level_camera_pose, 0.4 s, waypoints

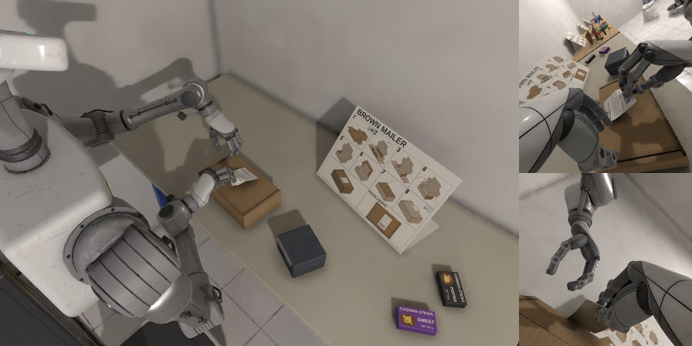R -118 909 824, 68 43 59, 33 -90 28, 0, tips 17 43 134, 25 56 135, 7 59 135, -11 53 131. L -136 894 933, 0 100 0, -85 0 53, 39, tips 14 -23 134, 25 -78 135, 6 -78 136, -11 -79 132. Base. Camera 1890, -1 73 68, 100 1 0
R470727456568543559533410528000t500500500i500500500m500500500r500500500 L466724483500600500415500553039t500500500i500500500m500500500r500500500 B500500500

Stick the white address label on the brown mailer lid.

R469732455565550557538413533000t497503499i500498499m500499499r500501500 L479730474491599507421489560039
